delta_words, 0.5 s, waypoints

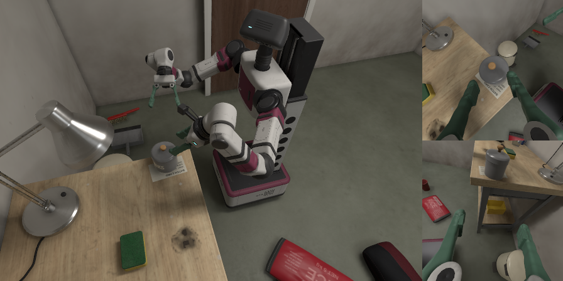R -187 764 803, 3 53 -85, -100 0 -3, 100. L -99 667 523, -65 74 17, 25 0 97, 55. Camera 1690, 1 78 63, 100 -1 0

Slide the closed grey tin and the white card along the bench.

R up 121 L up 121
